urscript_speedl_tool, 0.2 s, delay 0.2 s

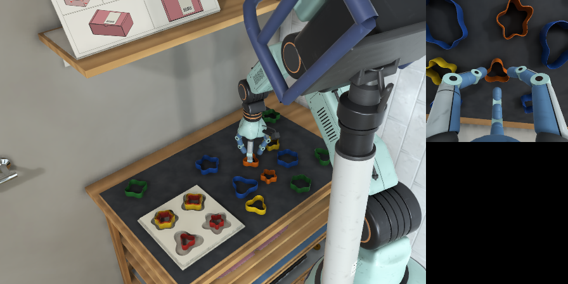R 105 907 1087, 1 100 0, -94 0 -33, 43, tips 0 -29 147, 25 14 147, -25 15 147. Base. Camera 1823, -2 62 79, 100 3 0

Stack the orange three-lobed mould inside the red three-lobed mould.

speedl(in_tool([-0.001, 0.000, 0.035, 0.00, 0.00, 0.00]), a=5)
rq_move(198)
set_thumb([0.000, 0.030, 0.000])
set_index([-0.026, -0.010, 0.000])
set_middle([0.020, -0.016, 0.000])
set_base([0.000, 0.000, 0.00])
